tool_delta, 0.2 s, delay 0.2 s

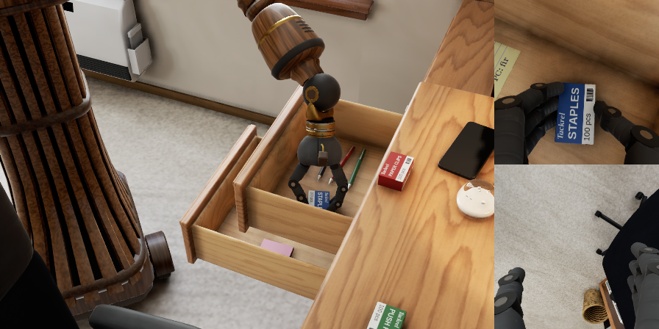R -757 810 406, 0 100 0, 95 0 33, 126, tips 0 -75 145, 23 74 147, 0 74 147, -23 74 147. L 92 1026 942, -5 87 -50, -100 0 10, 39, tips 0 29 145, 23 -24 146, 0 -28 147, -23 -28 146. Camera 1635, -4 69 72, 100 6 0

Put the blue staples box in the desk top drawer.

R502502500 L496501496500500500504t500502500i500498500m500498500r500497500
